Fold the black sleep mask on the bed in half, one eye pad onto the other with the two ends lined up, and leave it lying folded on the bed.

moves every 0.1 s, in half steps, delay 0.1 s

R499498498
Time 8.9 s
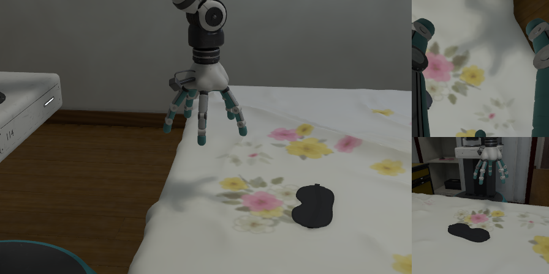C523 R501612536500600500510500599158t500410647i585472647m553573647r447573647l415472647e434480503

Ri502499499l498499499
Ri510497495l490497495
Ri519494490l481494490
Ri518494489l482494489
Ri517495487l483495487
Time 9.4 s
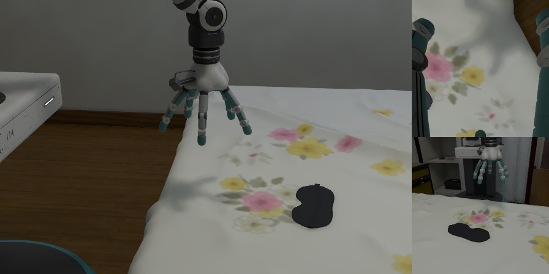C523 R501612536500600500510500599158t500410647i600467640m553573647r447573647l400467640e434480503

hold
Ri509497492l491497492
hold
Ri504498496l496498496
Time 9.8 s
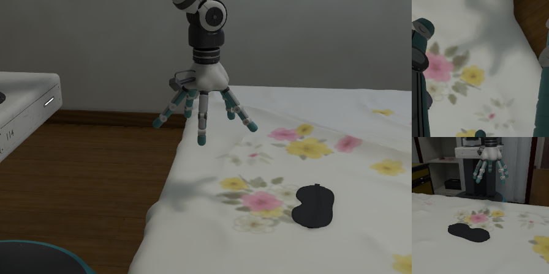C523 R501612536500600500510500599158t500410647i610464632m553573647r447573647l390464632e434480503

R505498496t500504500m498497500r502497500
R516498488t500507500m496494500r504494500
R531500476500502500500t500510500m494492500r506492500
R540500468500504500500t500510500m494492500r506492500
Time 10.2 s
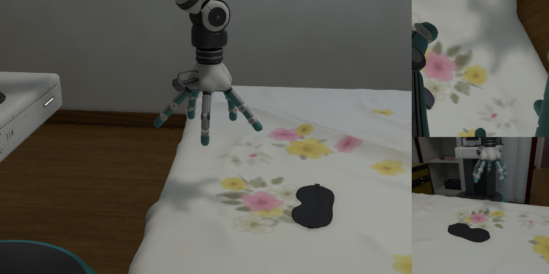C523 R503612535500600500511500599152t500416647i612463630m549568647r451568647l388463630e435481503

R545502465500504500500t500508500m494492500r506492500
R547502464500504500500t500506500m494492500r506492500
R550504465499504498500t500505500m494491500r506491500
R550506465501504497500t500506500m494491500r506491500
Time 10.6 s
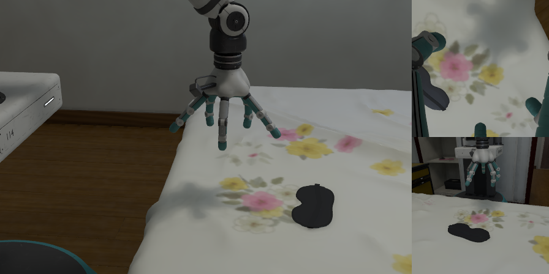C523 R513613527499600500514500599128t500427647i612463629m542558647r458558647l388463629e440484501

R547508464502504499500t500507500m494491500r506491500
R545510465500504500500t500507500m493491500r507491500
R546510467t500508500m493491500r507491500
R546512467499504498500t500508500m493491500r507491500
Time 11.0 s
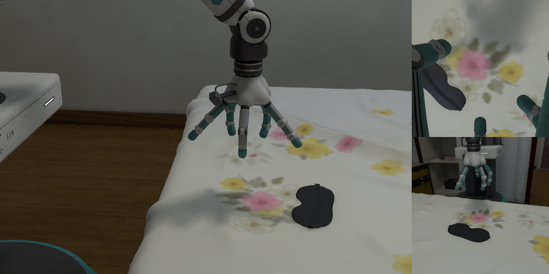C523 R524616520499600500516500599104t500435647i612463629m534547647r466547647l388463629e447488498

R546514467t500508500m493491500r507491500
R545516465500504500500t500508500m493491500r507491500
R545518465500504500500t500509500m493491500r507491500
R544520468499504498500t500510500m493490500r507490500
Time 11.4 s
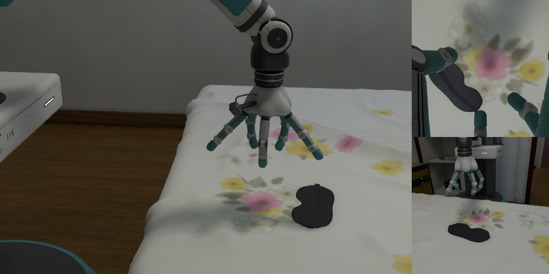C523 R534619513499600500519500598079t500446647i612463629m526536647r474536647l388463629e454494496

R543522469499504498500t500510500m493490500r507490500
R543524469t500510499m493490499r507490499
R543528469502504499500t500511499m496495499r504495499
R542530471t500511500m497495500r503495500
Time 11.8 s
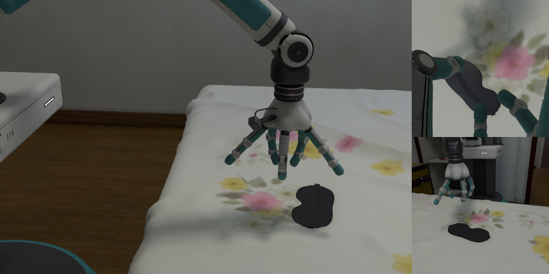C523 R544625506500600500521500598052t500458647i612463629m518524647r482524647l388463629e460502493

R537530471499504498500t500511500
R534530475499504498500t500508500m500499500r500499500
R529530477t500506497i498501501m495494497r505494497l502501501
R523528483t500501500i501500500m499500500r501500500l499500500
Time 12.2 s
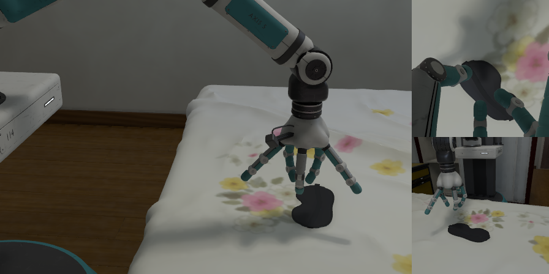C523 R552632500500600500524500597038t500471646i612463630m516521647r484521647l388463630e467511491

R518526487499502498500t500502501
R513522489t500506498i499500501m497496498r503496498l501500501
R509518491500502500500t500500501i501500500m501501500r499501500l499500500
R508514494502502499500t500501500m500499500r500499500
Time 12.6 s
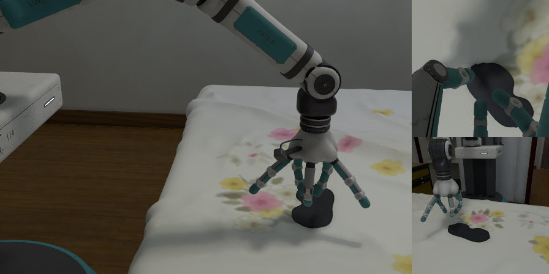C523 R555637498500600500525500597030t500476645i612463630m513518645r487518645l388463630e470518490

R503510496t500498501m502503501r498503501
hold
hold
hold
hold
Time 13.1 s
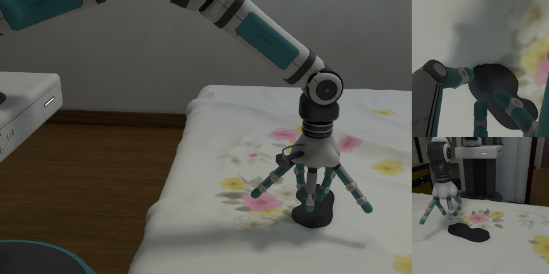C523 R556639497500600500526500597036t500474646i613463629m515521646r485521646l387463629e471520489

hold
hold
R499496498
hold
R497496499
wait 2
R499500498
R502514499
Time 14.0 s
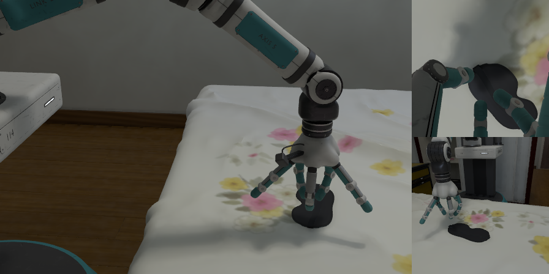C523 R556639497500600500526500597036t500474646i613463629m515521646r485521646l387463629e471520489

R504530503
R502538504
R502534504
R502520504
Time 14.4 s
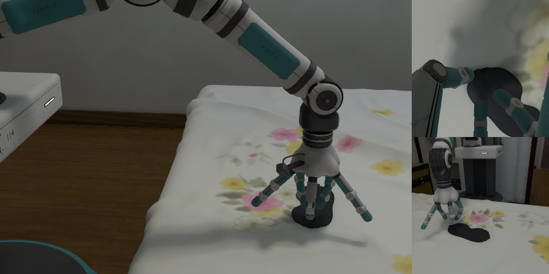C523 R557646498500600500526500597036t500474646i613463629m515521646r485521646l387463629e473524489

R502512504
R501508502
R500508500
R499504498
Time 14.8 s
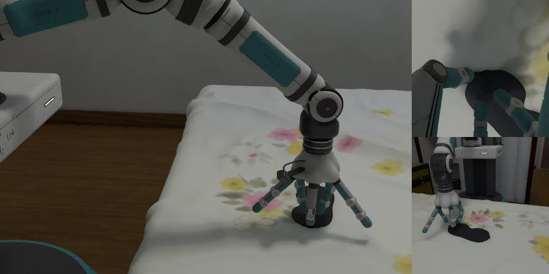C523 R557649499500600500526500597036t500474646i613463629m515521646r485521646l387463629e474528490

R499502498
R499502498
R499504498
R497504499
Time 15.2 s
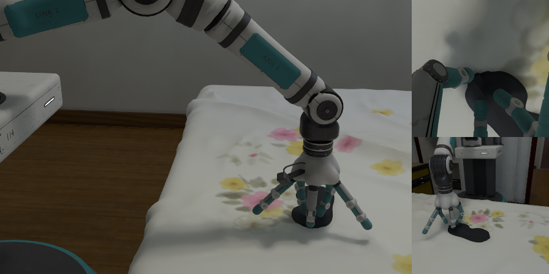C523 R558650498500600500526500597036t500474646i613463629m515521646r485521646l387463629e474529490

R497504499
hold
R500500500
hold
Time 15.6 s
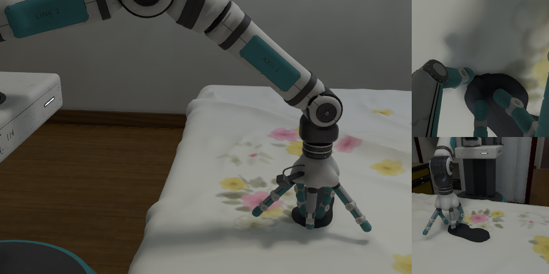C523 R557651498500600500526500597036t500474646i613463629m515521646r485521646l387463629e474529490

R497498499498500501500
hold
hold
R500498500
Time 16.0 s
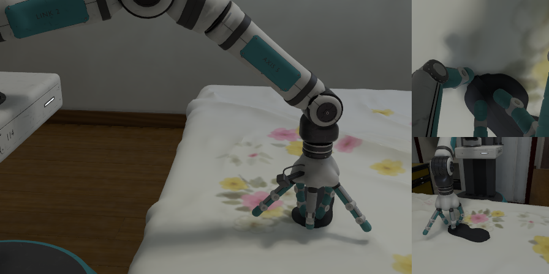C523 R557651498500600499526501597036t500474646i613463629m515521646r485521646l387463629e474530490

R500502500
R499504498
R499506498
R499504498
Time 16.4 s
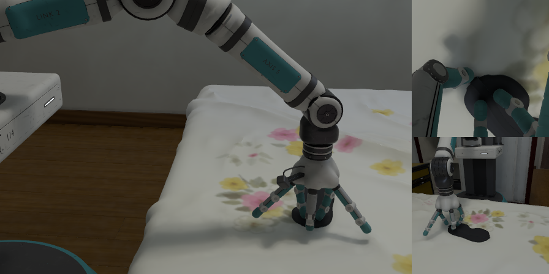C523 R557652498500600499526501597036t500474646i613463629m515521646r485521646l387463629e475530490

R500504500
R498504501
Rm501500501r499500501
hold
Rm501501501r499501501
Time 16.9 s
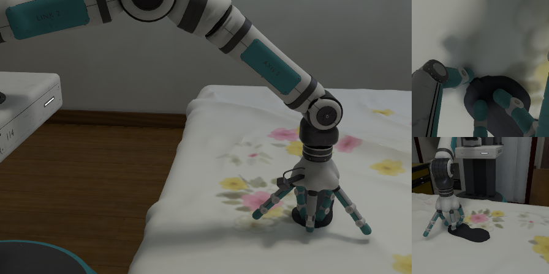C523 R558653499500600500526500597034t500474646i613463629m515520646r485520646l387463629e475531490

hold
Rt500501501m499500501r500500501
Rt500504501m497497501r502497501
hold
R498504496500500500500t500506500m497496500r503496500
Rt500506500m497496500r504496500
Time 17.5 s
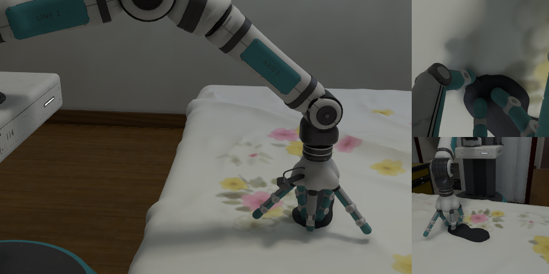C523 R558653499500600500526500597028t500477647i613463629m513517647r487518647l387463629e475531490

R496504497t500506500m497496500r503496500
Rt500506500m497496500r503496500
Rt500506500m497496500r503496500
Rt500506499m497496500r503496500
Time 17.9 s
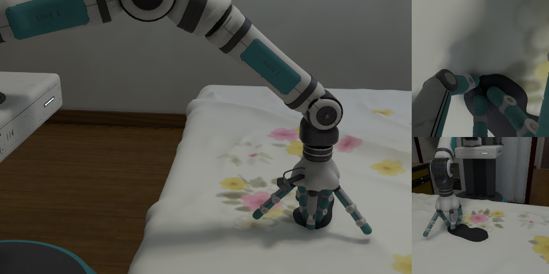C523 R558653499500600500526500597015t500485647i613463629m510513647r490513647l387463629e475531490

Rt500506499m497496500r503496500
Rt500506500m497496500r503496500
Rt500505500m496496500r504496500
Rt500506500m497497500r504496500
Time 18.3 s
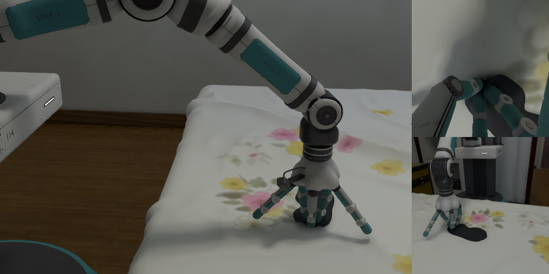C523 R558653499500600500526500597005t500491647i613463629m508509647r492509647l387463629e475531490

Rt500507500m499500499r502499499
R496506497t500507499
Rt500508495i498500501m493493496r506493496l502500501
R497504499t500512491i495501504m490488493r509488493l505501504
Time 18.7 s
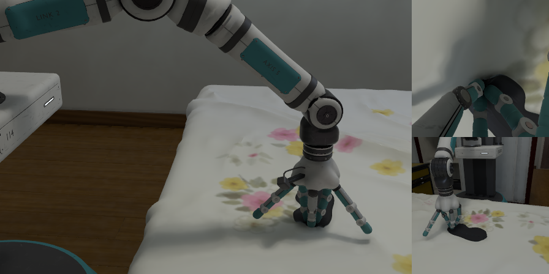C523 R558652498500600500526500597004t500495649i613463629m508510648r493510648l387463629e475531490

Rt500515489i494502505m489486491r511485491l506502505
R495502498i494502505l506502505
R495502498i494502505l506502505
Ri494502505l506502505
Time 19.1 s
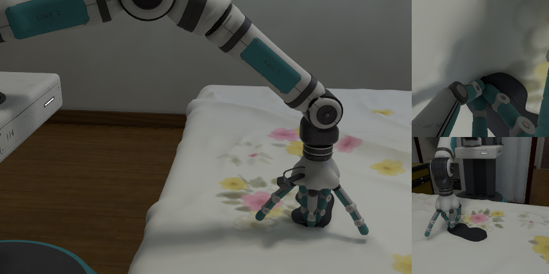C523 R558652499500600500526500597000t500494648i606465635m506506647r493508648l394465635e475531490

Ri494502504l506502504
Ri494502504l506502504
R497498499i494502504l506502504
R498484501i493502504l507502504
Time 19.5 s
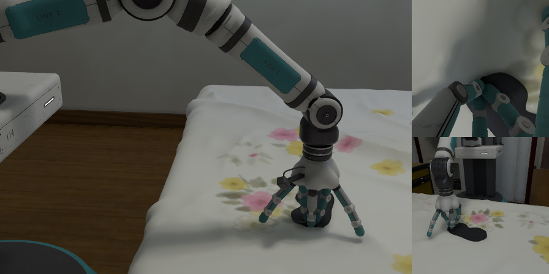C523 R558652499500600500526500597000t500494648i599468640m506506647r493508648l401468640e475531490

R499466507i493502504l507502504
R503446521500502500500i495502503l505502503
R508442536i496502502l504502502
R513454551
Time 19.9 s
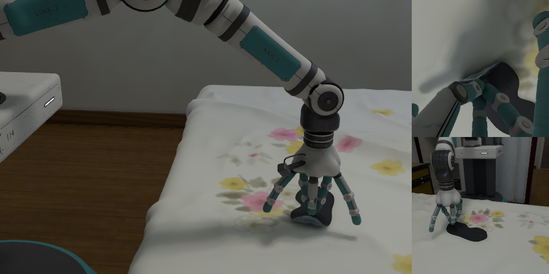C523 R558644502500600500527500596000t500494648i592470644m506505647r493508648l408470644e473527491

R516474561500502500500
R518494567i499500500l501500500
R518510567
R516522561500502500500
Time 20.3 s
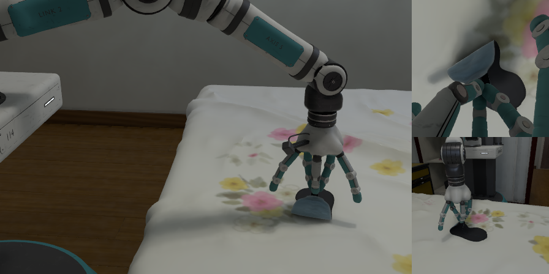C523 R562640515500600499528501596000t500494648i589471645m506505647r493508648l411471645e473529497

R513528551
R510530540
R507526528502500499500
R502514514
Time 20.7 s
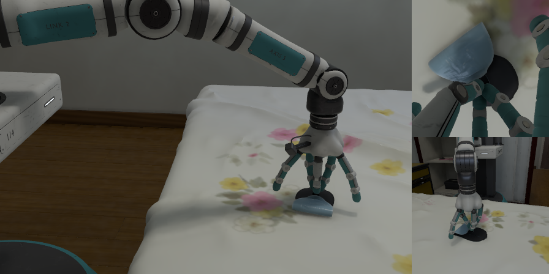C523 R565647525499600499529501596000t500494648i589471645m506505647r493508648l411471645e475541503

hold
hold
hold
R501498515501500497500
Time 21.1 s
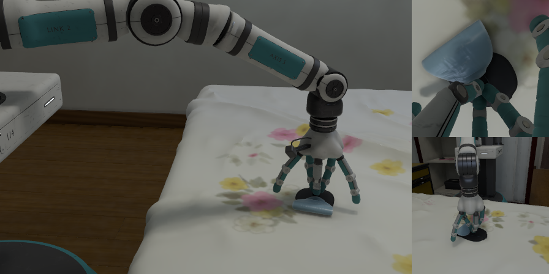C523 R566648526500600500528500596000t500494648i589471645m506505647r493508648l411471645e475544503

R505500533502498495500
R506502546502498495500
R507502552502498495500
R506504555504498494500
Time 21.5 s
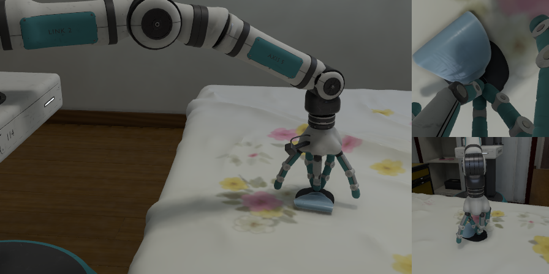C523 R567649534503600501528499596000t500494648i589471645m506505647r493508648l411471645e475547506

R507502552504498494500
R505500542502498495500
R503500530502498495500
R501498515
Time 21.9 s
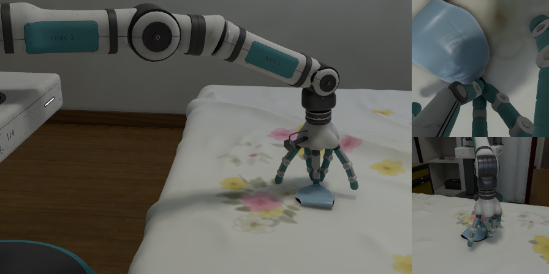C523 R569650544506600502526496597000t500494648i589471645m506505647r493508648l411471645e473554510

hold
hold
hold
R500498500t500512492i502499499m492494494r508490492l498499499
R500498504t500493499i511497494m502507499r499503497l489497494
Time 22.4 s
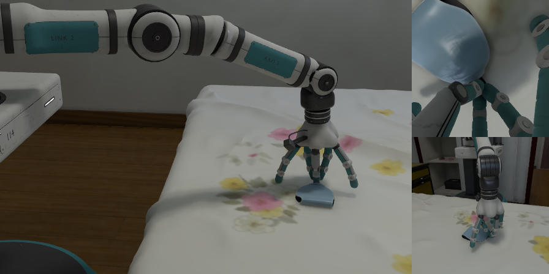C523 R569650545507600503526495597000t500494648i589471645m507504646r493508648l411471645e473554511

R498498505t500478500i516495490m511521501r489517499l484495490
R500496504501500497500t500470500i518494488m514525501r486521500l482494488
R500494504t500476500i515495489m511518501r488517500l485495489
R501492506t500487499m508511500r492511500
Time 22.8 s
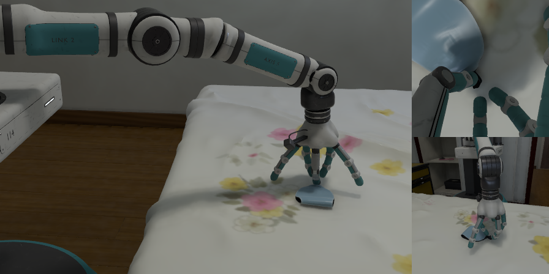C523 R569650547508600503526495597033t500475647i604466636m514519646r485519647l396466636e473556512

R498484505
R497472504
R492444502
R485420501
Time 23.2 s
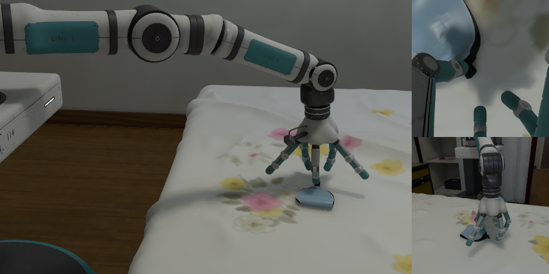C523 R570647548508600503525495597058t500462646i613463629m522530646r478530647l387463629e473554512

R472410493
R456418483
R441430475
R430440469
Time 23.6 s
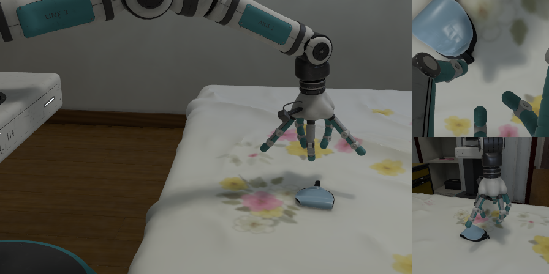C523 R564630547509600503525495597059t500462646i613463629m522530646r478530647l387463629e470530511

R424454466
R425464467
R432474473
R443482478
